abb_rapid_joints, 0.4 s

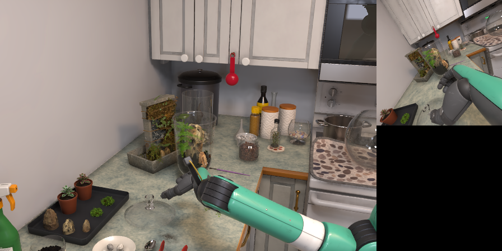R joints -11 16 98 -57 -80 127, 753 -75 1034, 83 -20 -53, -23 -97 0, 61, tips 21 17 153, 30 99 154, 6 99 155. Camera 411 843 1577, 29 -90 -33, -95 -31 0
MoveAbsJ [-10.8,16.3,97.6,-57.1,-80.4,127.2], vmax, fine, tool0;
g_MoveTo 61.4;
Set_thumb [21.5,17.3,153.2];
Set_index [29.8,99.4,154.4];
Set_middle [5.9,98.8,154.5];

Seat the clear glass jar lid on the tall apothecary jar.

MoveAbsJ [-10.3,17.3,94.9,-56.9,-79.2,128.4], vmax, fine, tool0;
g_MoveTo 57.9;
Set_thumb [21.5,21.3,153.2];
Set_index [29.8,96.4,154.4];
Set_middle [5.9,95.8,154.5];
